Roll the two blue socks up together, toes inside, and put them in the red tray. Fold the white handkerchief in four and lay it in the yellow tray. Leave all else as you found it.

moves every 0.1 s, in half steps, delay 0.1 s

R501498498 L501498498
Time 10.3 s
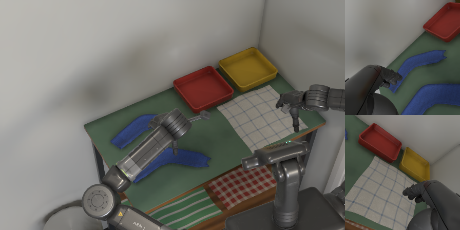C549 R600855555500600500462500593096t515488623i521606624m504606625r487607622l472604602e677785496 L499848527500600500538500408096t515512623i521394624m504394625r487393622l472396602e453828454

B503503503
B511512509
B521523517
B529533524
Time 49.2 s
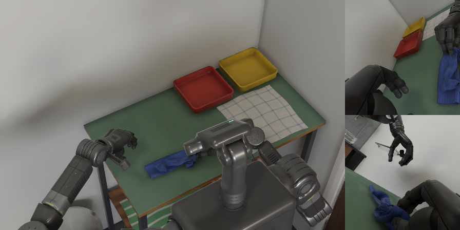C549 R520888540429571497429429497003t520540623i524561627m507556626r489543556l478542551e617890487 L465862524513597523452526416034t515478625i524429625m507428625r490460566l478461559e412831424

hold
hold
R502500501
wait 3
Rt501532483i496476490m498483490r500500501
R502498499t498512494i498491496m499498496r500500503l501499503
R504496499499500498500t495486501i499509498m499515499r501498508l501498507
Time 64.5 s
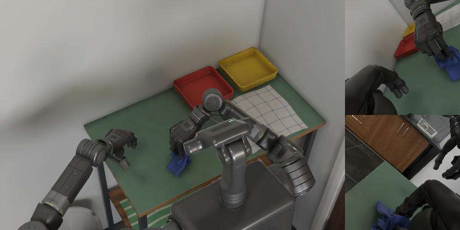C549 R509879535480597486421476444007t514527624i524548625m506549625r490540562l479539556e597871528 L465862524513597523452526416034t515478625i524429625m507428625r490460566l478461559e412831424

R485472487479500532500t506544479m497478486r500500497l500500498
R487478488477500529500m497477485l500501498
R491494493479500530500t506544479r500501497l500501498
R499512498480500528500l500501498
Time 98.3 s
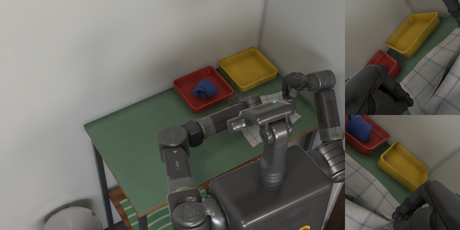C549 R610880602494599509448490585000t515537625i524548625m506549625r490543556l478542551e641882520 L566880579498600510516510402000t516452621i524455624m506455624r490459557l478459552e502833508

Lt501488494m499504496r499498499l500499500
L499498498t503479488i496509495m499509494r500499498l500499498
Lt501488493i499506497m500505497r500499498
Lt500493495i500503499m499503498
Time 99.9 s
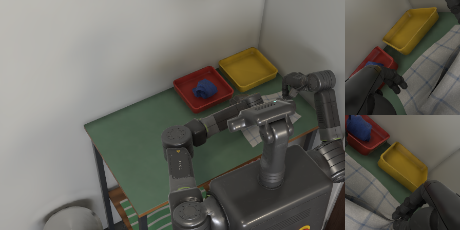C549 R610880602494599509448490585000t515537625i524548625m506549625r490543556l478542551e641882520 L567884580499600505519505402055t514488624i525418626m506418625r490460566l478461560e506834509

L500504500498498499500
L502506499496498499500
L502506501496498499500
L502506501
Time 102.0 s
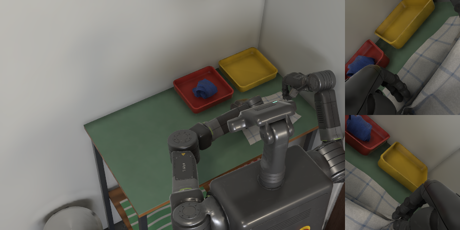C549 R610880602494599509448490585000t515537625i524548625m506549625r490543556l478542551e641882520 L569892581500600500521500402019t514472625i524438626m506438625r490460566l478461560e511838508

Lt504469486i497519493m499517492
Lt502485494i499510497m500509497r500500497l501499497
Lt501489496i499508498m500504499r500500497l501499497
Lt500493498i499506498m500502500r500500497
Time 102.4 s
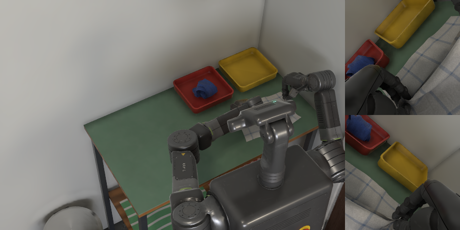C549 R610880602494599509448490585000t515537625i524548625m506549625r490543556l478542551e641882520 L569892581500600501522501402000t516460621i523446624m505448622r490460563l479461557e511838508

L497500497t499496499i499505499m500501500r500500497l500500498
Lt499499500i499504499m501500501r500500497l500500498
Lt499501501i499502500l500500498
L497502495t499501501m500500501r500499498l500499499
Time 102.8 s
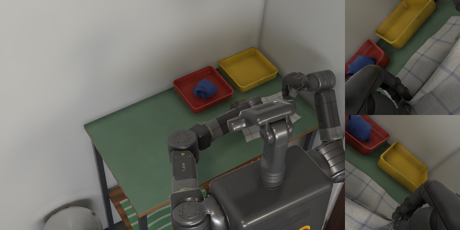C549 R610880602494599509448490585000t515537625i524548625m506549625r490543556l478542551e641882520 L569892581500600501522501402000t516461622i524447625m506447623r490460559l479460554e510838508

Lt499502501m500500501r499498500l500499500
Lr500499501l500500502
Li501500500r500500503
Lr500501503l500501503
Li500501500r500501503
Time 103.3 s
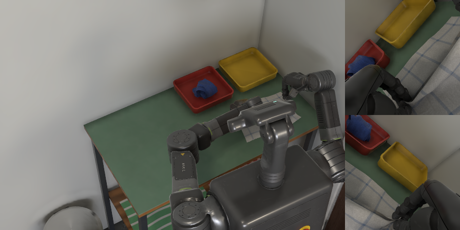C549 R610880602494599509448490585000t515537625i524548625m506549625r490543556l478542551e641882520 L568892581500600501522501402000t516462623i523448625m506447625r490459560l479460554e510838508

L499502498t500495499i499503499m500503499
L501502498t501489496i498506498m499506497r500499499l501499499
Lt502484494i498509497m499508496r500500497l501499498
Lr500500497l501499498
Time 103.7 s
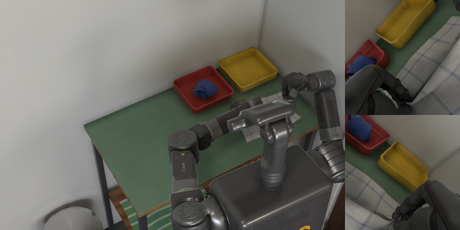C549 R610880602494599509448490585000t515537625i524548625m506549625r490543556l478542551e641882520 L568892581500600501522501402000t515462623i523449625m506448624r490459562l478460556e510838508

Lt502484494r500500497l500499498
L501502496t501483494i498509496m500506497l500500498
L501496496r500499498l500500498
L499490496502502501500m500507497l500499498
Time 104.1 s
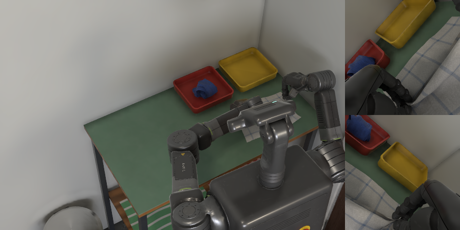C549 R610880602494599509448490585000t515537625i524548625m506549625r490543556l478542551e641882520 L569892581500600501522501402000t516462623i524450625m506450624r490459558l479459553e510838508

L495476495506502502500r499499498
L492462492510502503500t501483493e481480503
L492454492510504501500i496510496r500499499
L492456492508504500500
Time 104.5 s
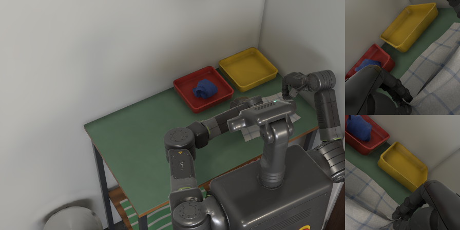C549 R610880602494599509448490585000t515537625i524548625m506549625r490543556l478542551e641882520 L568886581499600506520506402000t516462623i525449625m506450624r490458556l478458551e508836508

L492464492506502502500
L495474495504502501500
Lt502482493
L499494498502500501500
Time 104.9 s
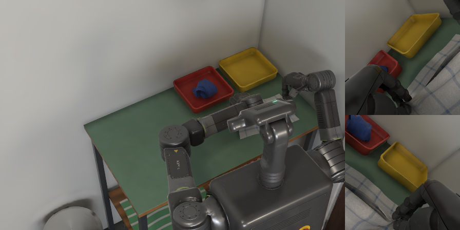C549 R610880602494599509448490585000t515537625i524548625m506549625r490543556l478542551e641882520 L567880580498600510518510402000t515462623i523449625m506450624r490457556l478458551e504833508

hold
Lm499508496
R499496498 L499496498
R497488495504500501500 L495488495502500501500
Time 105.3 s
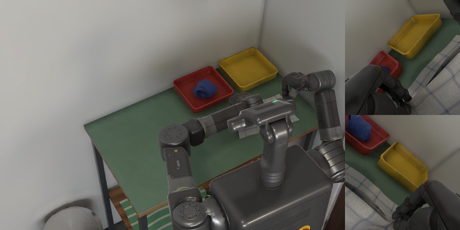C549 R610880602494599509448490585000t515537625i524548625m506549625r490543556l478542551e641882520 L567880580498599510518511402000t515462623i523449625m506450624r490457556l478458551e503833508

R493474494508500502500 L492474492506502502500
R488454490511500505500 L487454488512502501500
R483438487514500510500 L483438485518502503500e469472500
R473434484516502511500 L471436484520502503500e459468497
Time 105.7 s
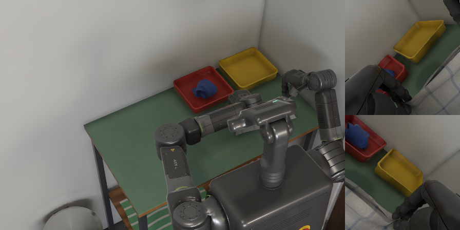C549 R608873601491599515448483584000t515537625i524548625m506549625r490543556l478542551e640882520 L565873579497599517517517403000t515462623i523449625m506450624r490457556l478458551e500831508

R461440483514502508500 L459440484518504503500e450472492
R440456483512504508500 L437456489514504502500e433484481
R423472485511506505500 L419474492510506501500e422490474
R411484486507506504500 L406486495508506500500
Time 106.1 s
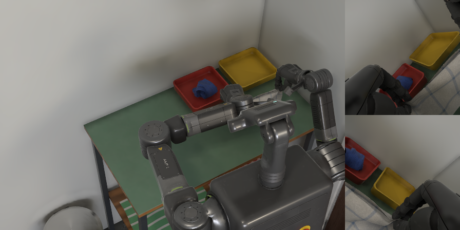C549 R597862599486596525452471583000t515537625i524548625m506549625r490543556l478542551e636882522 L554862577496596529514529405000t515462623i523449625m506450624r490457556l478458551e489826506

R407488485505506504500 L402490496506508502500
R407490485505508504500 L402490496506508502500
R407490483507508504500e436508499 L402492496506508500500e419496447
R407492483507506504500e432508498 L400492495506508500500e423494441
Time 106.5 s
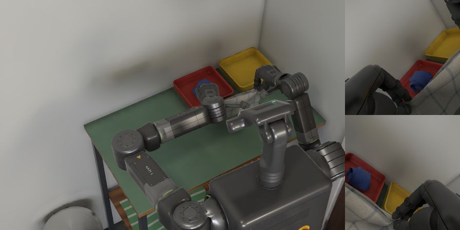C549 R577860596485594530457466584000t515537625i524548625m506549625r490543556l478542551e625884524 L533860576497594534508534406000t515462623i523449625m506450624r490457556l478458551e470825497

R409492483507506504500e437504497 L402492496506506500500e432496440
R421502486506506502500e456504494 L416502495506506500500e447504446
R437512487506506502500e489502495 L433514494506506502500e459510453
R465530484505504504500e516512481 L462530487506504502500e474522466
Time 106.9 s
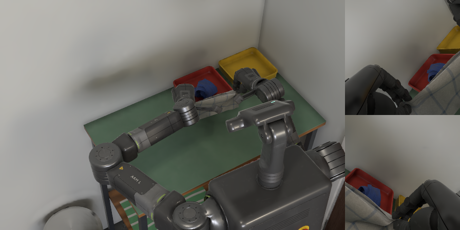C549 R559860593485592535462462584000t515537624i524548625m506549625r490543556l478542551e612885523 L513860576499592538504538408000t515462623i523449625m506450624r490457556l478458551e455825485

R491542481505500504500 L488540482e487532478
R506548472 L506548472504500499500e496538484
R514548464502500501500 L513546466
R516546459502500501500 L515546461502500501500
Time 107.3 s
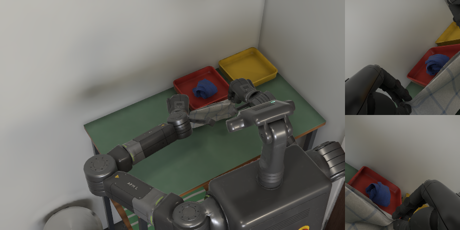C549 R557870589484591538463459583000t515537624i524548625m506548625r490543556l478542551e616889516 L511870572499591541502541409000t515462623i523449625m506450624r490457556l478458551e451831479

R516544459502500501500 L516544459502500501500
R516544457502500501500 L516544457
R517542455502500501500 L515542454502500501500
R517538455502500501500 L515538454504500501500e499530481
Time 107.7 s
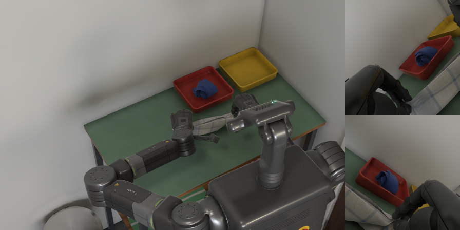C549 R560880580483590539464457583000t515537624i524548625m506548625r490543556l478542551e624894502 L514880563499591542502542409000t515462623i523449625m506450624r490457556l478458551e451839475

R517534455502500501500 L517536455e500528484
R516528457504500501500 L519528455502500499500e501528482
R516524457 L516522457502500499500e501526482
R516516459503500503500 L514516458504500501500e500522484
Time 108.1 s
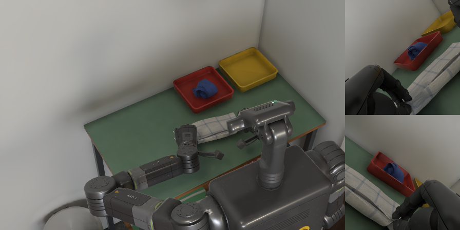C549 R564887570483589541464455582000t515537624i524548625m506548625r490543556l478542551e631896489 L518887553499590545502545411000t515462623i523449625m506450624r490457556l478458551e450846470

R515512463 L513514462504500501500e502520484
R512510472502500501500 L512510472e501516488
R507506483502500501500 L507506483502500501500e502510492
R502504492 L503502490
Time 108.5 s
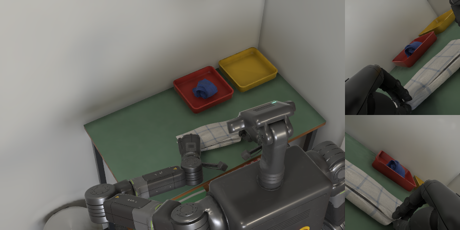C549 R567890563481588543464453581000t515537624i524548625m506548625r490543556l478542551e636895476 L521890546499588547502547412000t515462623i523449625m506450624r490457556l478458551e451851467

L501500498
hold
R500498500
hold
hold
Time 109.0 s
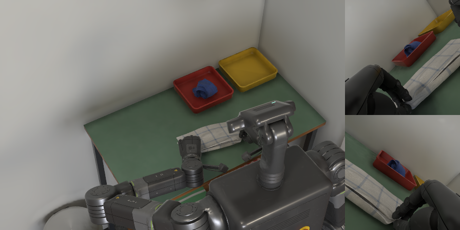C549 R567890563481588543465453581000t515537624i524548625m506548625r490543556l478542551e636895476 L521890546498588547502547412000t515462623i523449625m506450624r490457556l478458551e451851466

R500500500
R501500502 L501498502
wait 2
R500500500
hold
Rt505538479i494483491m498484489l500500501 Lt502485494i498508497m500505497
R500498500t502517492i499499498m500501496r500499502l501498502 Lt501499498i500495500m501492500r500501504l501501503
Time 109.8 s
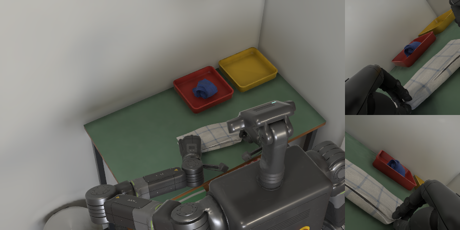C549 R567890563481588543464453581000t515537624i524548625m506548625r490543556l478542551e637895476 L521890546498588547502547412000t515462623i523449625m506450624r490457556l478458551e451851467

R500498500498500499500t500488500i501521502m500522501r500498507l501498505 L500498500498500499500t500517501i501481501m501479502r500502508l501503505
R500496500t500475501i501526501m500527501r500497507l501498507 L500496500496500499500t499524502i502470501m500476502r500501506l501502507
R500494500497500497500t500471501i500524500m500527501r500499507l500499506 L500494500496500499500t499522502i500478500m500479501
R501494498495500496500t500483500i499515499m500513500 L501496498496500501500t499513500r500500502l500500504
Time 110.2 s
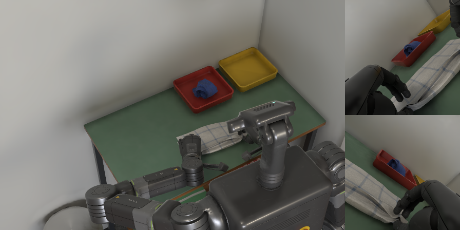C549 R567890563481589542464454581021t515530624i525565626m506567625r490540562l479539556e636895477 L521890546499589546502546411027t515473624i524431627m507432626r490459563l479461556e451850467

R501498498494500498500t500488500r500500502 L501498498494500500500t500510500i499498499l500500502
R501498498494500498500t500490500r500500501 L501498498494500500500t500509500r500500502
R501498498495500496500t500491500 L501496498494500500500t500508500r500500502
R501496498493500496500t499492500 L501496498492500500500t500507500r500501501
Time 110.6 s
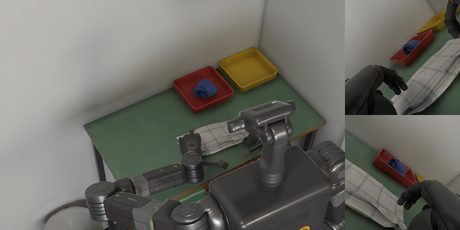C549 R567888563483591539464458583049t515516624i524579626m506580625r490540565l478539559e635895479 L521889546499591542502542409048t515484624i524421626m507421625r490459565l479461560e451849468

R501494498489500495500 L501494498488500499500
R501492498487500494500 L501492498485500500500
R501490498487500494500t500503501 L500488500485500500500t500497500
R500486500485500494500t500505501 L500486500485500500500t500496500
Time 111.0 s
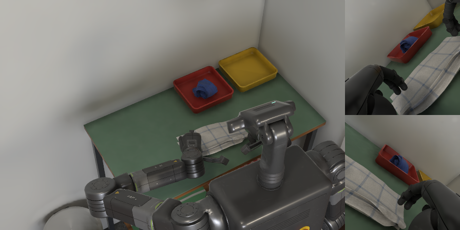C549 R567888562486594532462465586056t515508624i524580625m506580625r490540566l478539559e633896484 L521888545499594534503534406055t515491624i524421626m507421625r490460566l479461560e451846470

R499482504483500493500t500505500 L499482502484500500500t500496500
R500474508481500493500 L496474505480500499500e500460523
R499470510482496491500 L493470511479502500500
R499466512484490491500 L491468516481508501500t500499500
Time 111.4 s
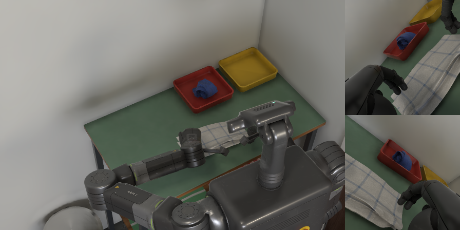C549 R567884562491597520461478589051t515514624i524580625m506580625r490540566l478539559e626895495 L521884545499597522503522403051t515487624i524421626m507421625r490460566l479461560e451840474

R497470510486480492500 L492470521483516502500
R495476503490462491500 L495476526487530503500
R493484496494448492500 L498484531491542502500
R491488493495440495500 L499488533494548500500
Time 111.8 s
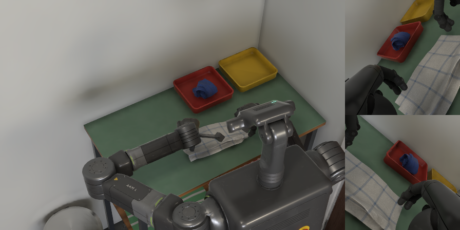C549 R567879564495599509446490583051t515514624i524580625m506580625r490540566l478539559e622892509 L519879549500600510490510401050t515486624i524421626m507421625r490460566l479461560e450831477

R489490493497436497500e534476541 L499490533496550501500
R489492493499432498500e549466549 L499492535497552503500
R490492491497434497500e557456555 L499492535497552503500
R490492491497434497500e543456553 L501492535495552503500
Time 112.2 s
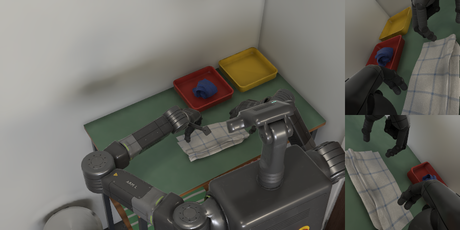C549 R565877563496600505413494549051t515514624i524580625m506580625r490540566l478539559e630886518 L519877557501600505455505411050t515486624i524421626m507421625r490460566l479461560e450825479

R490492491497436497500e533452553 L499490535498552501500
R490492491497440497500e518458548 L500492531498550501500
R492492492497448497500e504466538 L499494525498542501500
R494494492499462498500e507470529 L502494517498530501500
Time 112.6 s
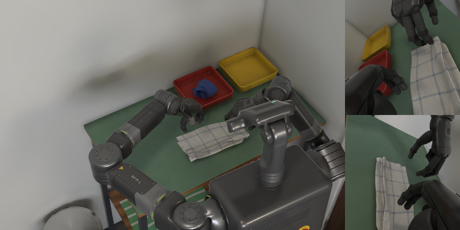C549 R563876561498600501400498504051t515514624i524580625m506580625r490540566l478539559e637876530 L519876565501600502425502434050t515486624i524421626m507421625r490460566l479461560e455825485

R495496495500478500500e511476522 L500494508499518502500
R499496496500492500500 L500496500500508500500
hold
R499496498500500500500
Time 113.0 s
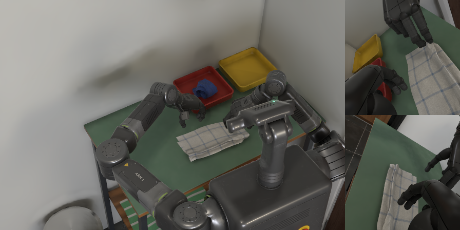C549 R562875560499600500401499485051t515514624i524580625m506580625r490540566l478539559e638872534 L519875568501600500416501446050t515486624i524421626m507421625r490460566l479461560e459826489

hold
hold
R499498498
R499498496 L499498496
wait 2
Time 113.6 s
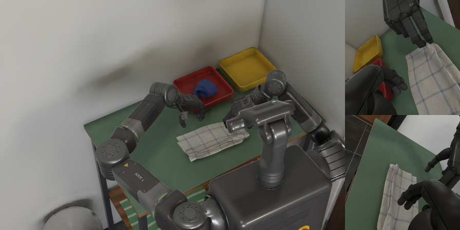C549 R562875560499600500401499485051t515514624i524580625m506580625r490540566l478539559e638872535 L519875568501600500416501446050t515486624i524421626m507421625r490460566l479461560e459826489

R499498498
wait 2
R489502495500496500500 L508502500500502500500
R477508492502490501500 L520508503498506499500
R458518486504482501500 L539518511498510499500
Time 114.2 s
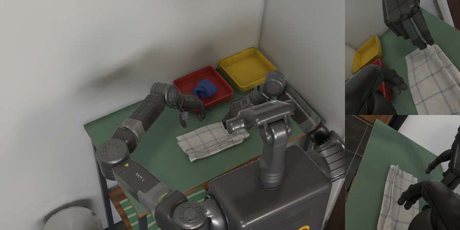C549 R560876560499600500401499483051t515514624i524580625m506580625r490540566l478539559e637872535 L520876568501600500415501447050t515486624i524421626m507421625r490460566l479461560e460826489

R443526482504478501500 L553526517496514499500
R437534479504476501500 L557534518497516497500
R442536478504476501500 L554538515499516498500
R460538479504482501500 L543540503498510499500
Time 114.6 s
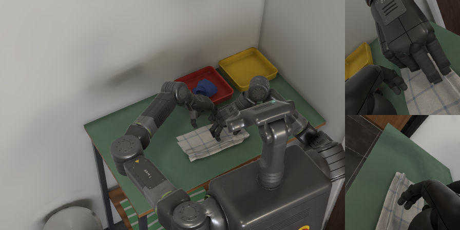C549 R549882556498600502406499467051t515514624i524580625m506580625r490540566l478539559e629874536 L531882571502600497410501456050t515486624i524421626m507421625r490460566l479461560e469830496

R479536480504488501500 L528536495498506499500e525516509
R495532482 L516532488e508512500
R500526484 L508524486
R504518487 L502518486
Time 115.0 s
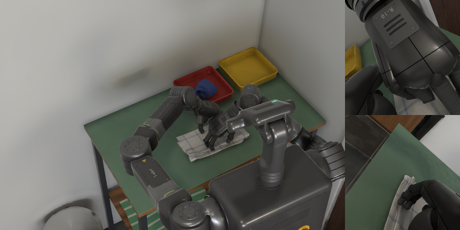C549 R545890553498600504408500460051t515514624i524580625m506580625r490540566l478539559e627876533 L537890571502600496408500460050t515486624i524421626m507421625r490460566l479461560e475834499

R503510490 L500510492
hold
R501504496498500499500 L499504496
Rt502501500m500499500
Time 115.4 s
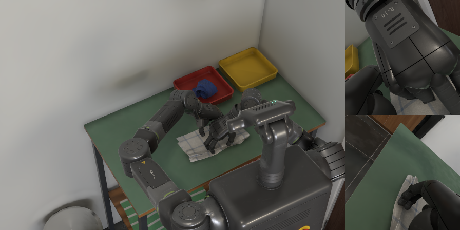C549 R545892552497600504408499460051t514514624i523579625m506580625r490540566l478539559e628878532 L537892570502600496408501460050t515486624i524421626m506421625r490460566l479461560e475836498

Rt502501501
Rt502502501i500498500m500498500 Lt501498500i500502500m500502500
Rt502508500i500492500m500493500 L499504496t501492500i500508500m500508500
R502504494t502512500i500488500m500488500 L500502494t500488500i500512500m500512500
Rt502512500i500488500m500488500 Lt500488500i500513500m500512500
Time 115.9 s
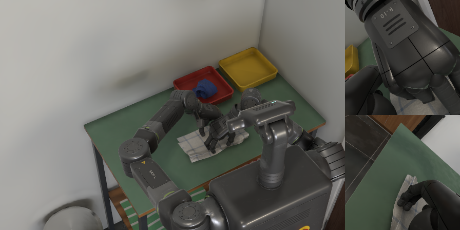C549 R545891551498600504408500460044t514516624i524575625m506575625r490540566l478539559e628877532 L537892569502600496408501460043t515483624i524426626m506426625r490460566l479461560e475836498

Rt501511500i500488500m500488500 Lt500489500i500511500m500511500
Rt501511500i500494500m500495500 Lt500490500i500506500m500505500
Rt501505500i500499500m500499500 Lt500497500i500502499
Rt502516495i499492497m500492497r500500499l501500499 Lt501494499i499506499m500504499l500500499
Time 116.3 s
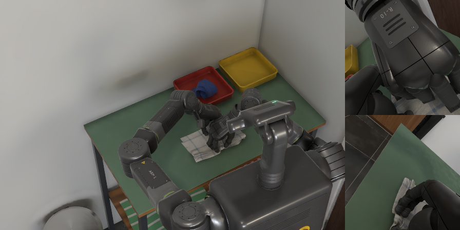C549 R545891551498600504408500460021t514527625i524563626m506563625r490540566l478539559e628878532 L537891569502600496408500460018t515471624i524438626m506437625r490460566l479461560e474836498

Rt504529488i498484494m499484493r500500497l501501498 Lt501487496i499510498m499508498r500500497l500500497
Rt505533485i497482493m499483492l501501497 Lt502482494i499511497m499510496
Rt503520491i498489496m500490495r500500497 Lt501485495i499509497m500508497r500500497l501500497
Rt503517493i499491497m500491496r500500497l500500498 Lt501494498i499505499m500504499r500500497l501499498
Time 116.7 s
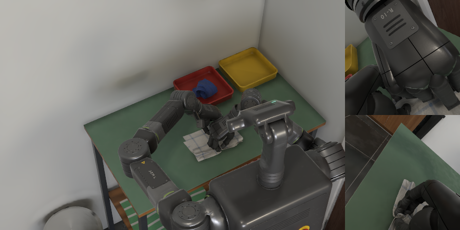C549 R545892551498600504408499460001t515540621i522555623m506556623r490540563l479540557e628878531 L537892569502600496408501460000t516461621i523446624m506445623r491460563l479461557e474836498

Rt502514495i499491498m500492497r500500497l500500498 Lt500496499i499504499m500502500l501499498
Rt502510497i499493498m499493498r500500497l500500498 Lt500499500i500503499m500501500r500500497l500500498
Rt501506499i499495499m499494499r500501497l500501498 L498500499t500500501i500502500m500500501r500500497l500500498
R500502500t501503500i500496500m500496500l500501498 Lt500502501r499499498l500500498
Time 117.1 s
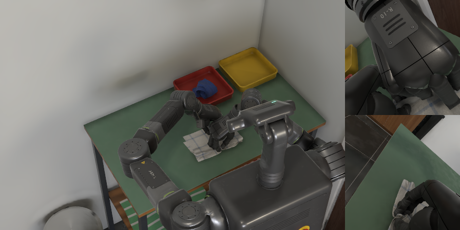C549 R545892551497600504408499460001t515539622i523555624m506556624r490540560l479540554e628878531 L537892569502600496408501460001t516462622i523446624m506446623r491460560l479460554e474836498

Rt501501501i500497500m500497500r500501498l500501498 L498500499i500501500m500500501l500499499
R500502500t500500501i500498500r500501498 Lt499502501i500501500r499498501l500500501
Rr499501500 Lr500499502l500500502
Rt500499500m500498500r499501501l500500501 Lt499502501r500500503l500501502
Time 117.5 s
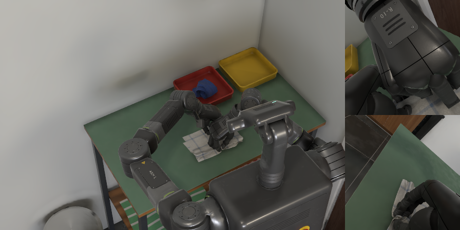C549 R545892551497600504408499460002t515537623i523554625m506555625r490541557l478541552e628878532 L537892569503600496408501460002t516463623i523447625m506446624r490459559l479459554e474836498

Ri500499500r500500503l501499503 Ll500501502
Rm500499500r500499503l501499503 Lr500500502l501501502
Rt500499501r500499503l501499503 Lr500500502l501500502
Rr500499503 Lr500500502
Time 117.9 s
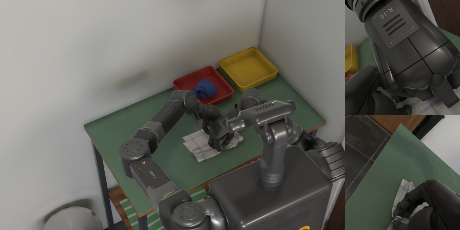C549 R545892551497600504408499460003t515536623i523553625m506554625r490541560l479540555e628878532 L537892569503600496408501460002t516463623i523447625m506446624r490459562l479461556e474836498

Rl500500502 Ll500500501
R502504499t500505499i499497499m500496499 Lt500497499i500503499m500502499
R503504497t501513496i499493498m500493497r500501499l500500499 L499502496t501489497i499506498m500506498r500500498l500500499
Rt502519492i498490496m499489495r500500497l500500498 Lt501482493i498509496m499509496r500500497l501500498
Rt502519492i498490496r500500497 Li497510496
Rt502519492r500500497l501501498 Lm499508496r500500497l501499498
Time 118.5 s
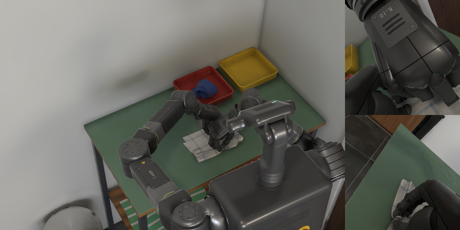C549 R545891551497600504408499460001t515537624i524552625m506554625r490541561l478540556e628878532 L537892569502600496408501460000t516462623i524447625m506447624r490459562l479460556e474836498

Rr500501497l501501498 Ll500499498
R501498496l501501498 L499496498t501482493i498511496r500499497l500500498
R501492496501500498500r500501498l500501498 L499490498502500499500l500500498
R501480498501500496500 L500476500r500499498l500499498
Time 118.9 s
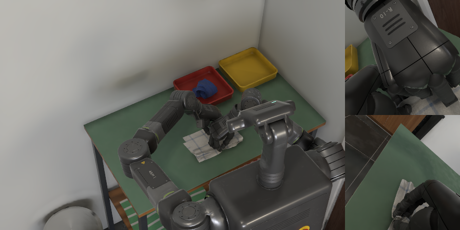C549 R545891551497600504408499460001t515537623i524552625m506554625r490541558l479541553e628878532 L537892569502600496408501460000t516462623i523447625m505449623r490459559l479460554e474836498

R500464500503500497500r499501498l500501499 L500462500501500496500m500506497r500499498
R498456499503500497500l500500499 L499456498502500494500l500499499
R499456498502500494500r500501499 L497458497504500495500r499499499l500499499
R499464498 L498464499i497512495
